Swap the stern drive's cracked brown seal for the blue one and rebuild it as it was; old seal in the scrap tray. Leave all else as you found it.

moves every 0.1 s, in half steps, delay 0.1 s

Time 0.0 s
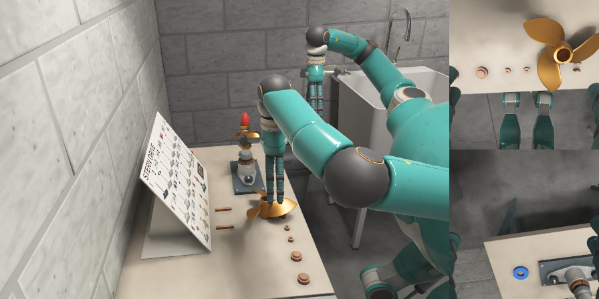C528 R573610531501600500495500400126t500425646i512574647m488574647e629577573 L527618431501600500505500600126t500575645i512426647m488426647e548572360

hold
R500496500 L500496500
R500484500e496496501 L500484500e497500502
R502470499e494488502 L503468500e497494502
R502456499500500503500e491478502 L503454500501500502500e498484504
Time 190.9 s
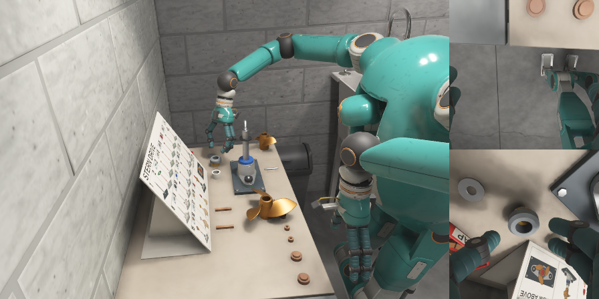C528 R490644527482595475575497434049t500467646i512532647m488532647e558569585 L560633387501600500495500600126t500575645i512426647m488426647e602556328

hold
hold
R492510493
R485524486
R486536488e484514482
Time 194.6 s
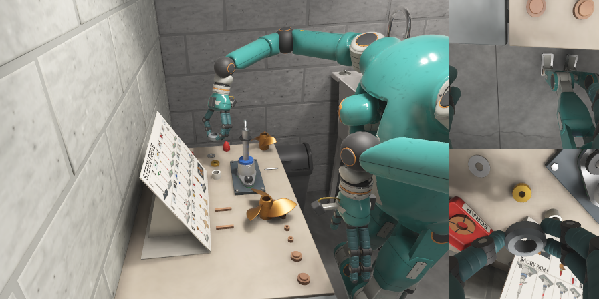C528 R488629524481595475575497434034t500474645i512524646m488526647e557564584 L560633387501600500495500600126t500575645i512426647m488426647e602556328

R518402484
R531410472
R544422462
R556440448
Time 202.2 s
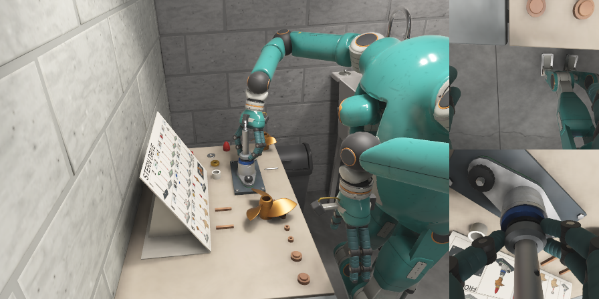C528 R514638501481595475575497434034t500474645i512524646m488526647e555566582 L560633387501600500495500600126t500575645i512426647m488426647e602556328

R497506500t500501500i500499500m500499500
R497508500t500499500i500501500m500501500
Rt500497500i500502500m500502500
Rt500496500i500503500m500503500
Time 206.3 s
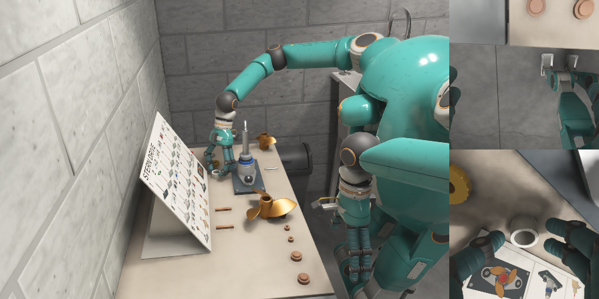C528 R488655504482595475575497434038t500473645i512528647m488527646e547577571 L560633387501600500495500600126t500575645i512426647m488426647e602556328

Rt500498500i500499500m500501500
Rm500501500
R500500500t500496501
Rt500506501i500495501m500496501
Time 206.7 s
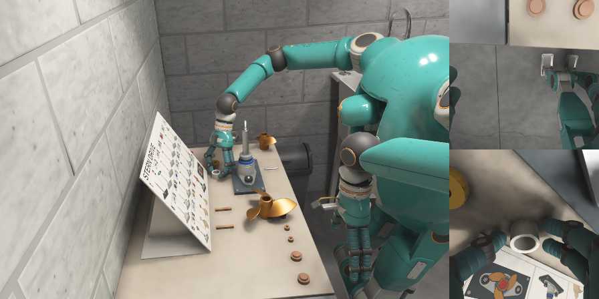C528 R488656504482595475575497434037t500473645i512527646m488526646e547578571 L560633387501600500495500600126t500575645i512426647m488426647e602556328

hold
Rt500508500i500495501m500495501
Ri500494500m500494500
Rm500494499
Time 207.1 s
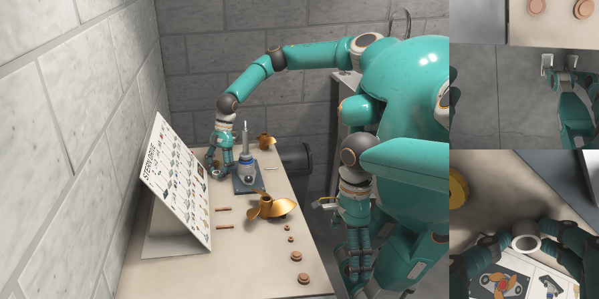C528 R489656504482595475575497434026t500479646i512522647m488523647e547578571 L560633387501600500495500600126t500575645i512426647m488426647e602556328

Rt500503499i500497499m500492498
Rt500505499m500491498
Rt500506498
Rt500507498m500491497
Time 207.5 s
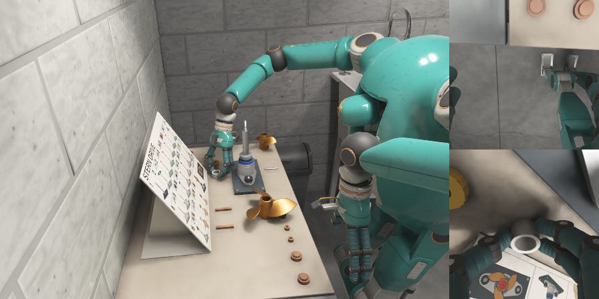C528 R489656504482595475575497434023t500479646i512518647m488521647e547578571 L560633387501600500495500600126t500575645i512426647m488426647e602556328

Rt500509497
Rt500510497
hold
hold
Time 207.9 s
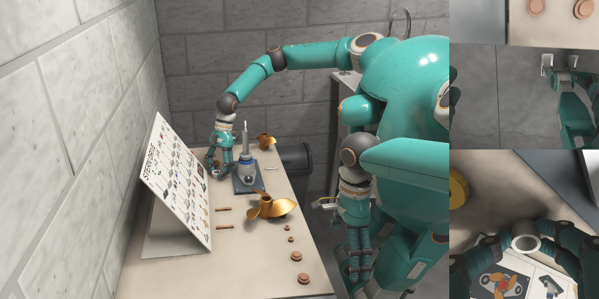C528 R489656504482595475575497434022t500481646i512519647m488521647e547578571 L560633387501600500495500600126t500575645i512426647m488426647e602556328

R500486500
R500470500e499478506
R500450500e500468507
R502436499e503464510
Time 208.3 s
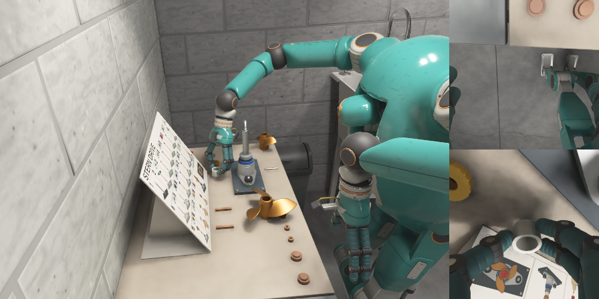C528 R489652504482595475575498434022t500481646i512519647m488522647e547575572 L560633387501600500495500600126t500575645i512426647m488426647e602556328

R499412498e506456511
R503402500e506450511
R502392499e507446510
R506396501e506450508
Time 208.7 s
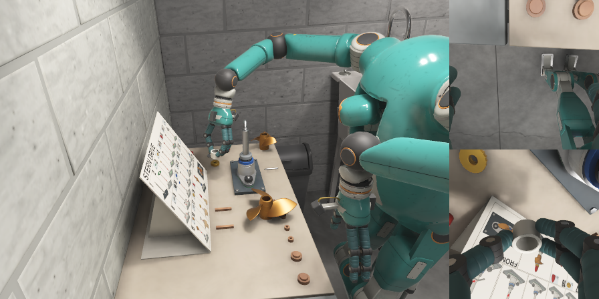C528 R489633504481595475575498434022t500481646i512519647m488522647e547566574 L560633387501600500495500600126t500575645i512426647m488426647e602556328

R512392499e509450508
R523396498e514452509
R541400494e521452514
R560418493e524456519
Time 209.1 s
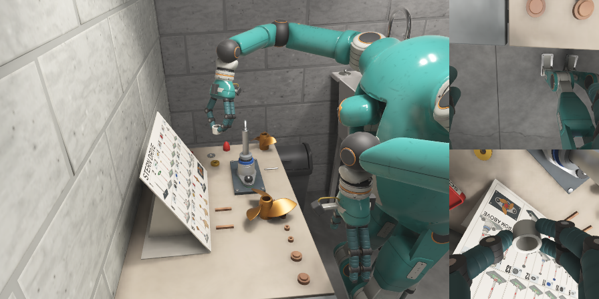C528 R492610503481595475575498434022t500481646i512519647m488522647e549556576 L560633387500600500495500600126t500575645i512426647m488426647e602556328

R577450492e528470524
R586472491e530478527
R574490492e527486522
R556506495e518496517
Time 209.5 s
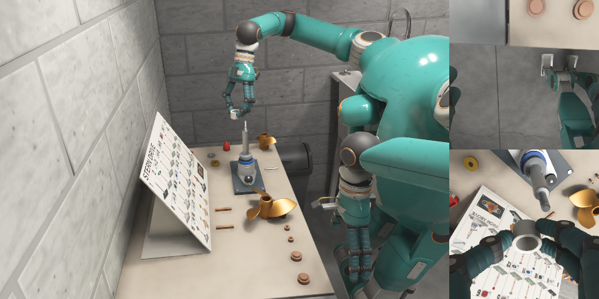C528 R509600502481595476575498434022t500481646i512519647m488522647e556548580 L560633387501600500495500600126t500575645i512426647m488426647e602556328

R528502497
R509506498
hold
hold
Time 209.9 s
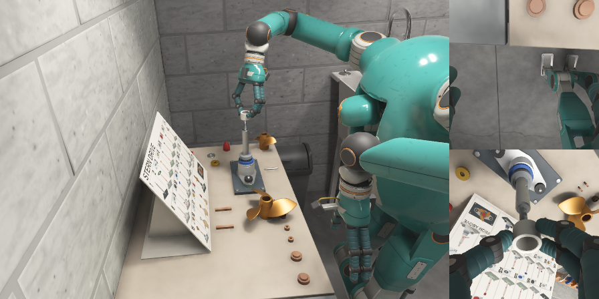C528 R514601501481595476575498434022t500481646i512519647m488522647e558547583 L560633387501600500495500600126t500575645i512426647m488426647e602556328

R500510500
R498520501
R498528501
R500532500
R500532500
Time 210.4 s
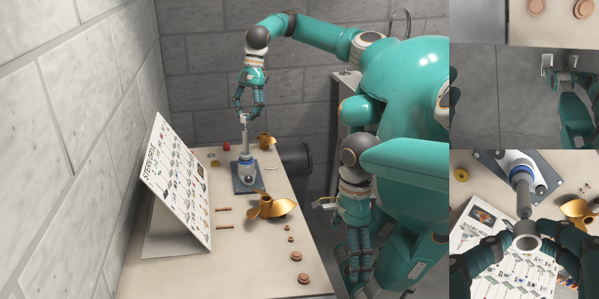C528 R514604502482595476575498434022t500481646i512519647m488522647e558549583 L560633387501600500495500600126t500575645i512426647m488426647e602556328

R500528500
R500516500
hold
hold
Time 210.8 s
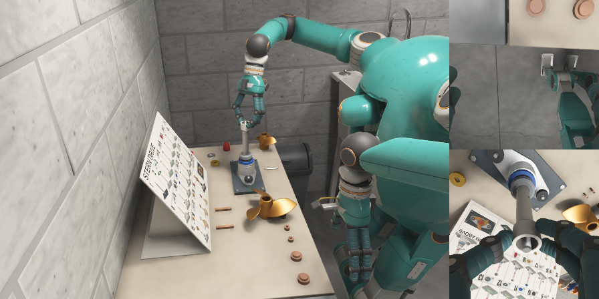C528 R514610501482595476575498434022t500481646i512519647m488522647e557552583 L560633387501600500495500600126t500575645i512426647m488426647e602556328

hold
hold
R500504500
R498506501498500501500
R500510500
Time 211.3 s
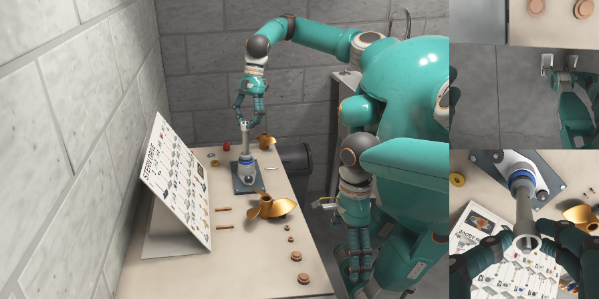C528 R514610501482595475575498434022t500481646i512519647m488522647e557552583 L560633387501600500495500600126t500575645i512426647m488426647e602556328

R500510500
R500510500
R500510500
R500510500
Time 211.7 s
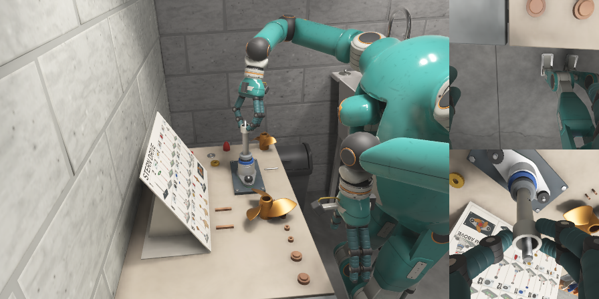C528 R514612502481595475575498434022t500481646i512519647m488522647e557553583 L560633387501600500495500600126t500575645i512426647m488426647e602556328

R500508500
hold
R500502500
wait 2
R500514500
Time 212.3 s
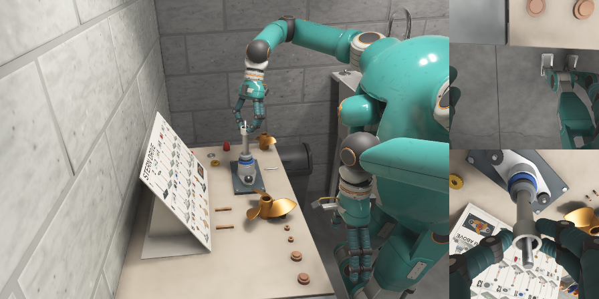C528 R514614502481595475575498434022t500481646i512519647m488522647e557553584 L560633387501600500495500600126t500575645i512426647m488426647e602556328

R500526500
R500534500
R499534498
R499536498
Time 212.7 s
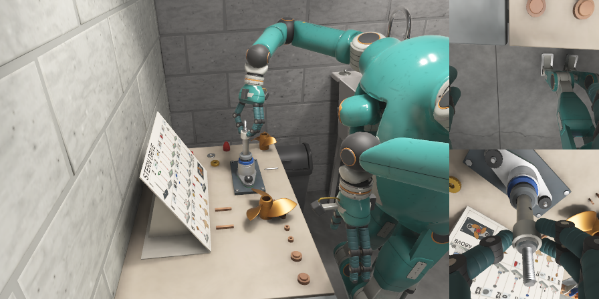C528 R514618502481595475575498434022t500481646i512519647m488522647e557556583 L560633387501600500495500600126t500575645i512426647m488426647e602556328

R500536500e496510498
R500538500
R499538498
R500536500
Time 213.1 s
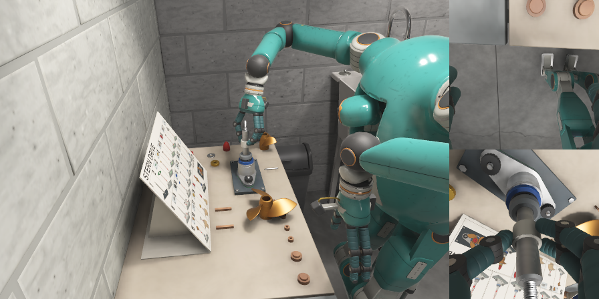C528 R514626502481595475575498434022t500481646i512519647m488522647e556559583 L560633387501600500495500600126t500575645i512426647m488426647e602556328

R500530500
R499520498
hold
R500502500499500498500
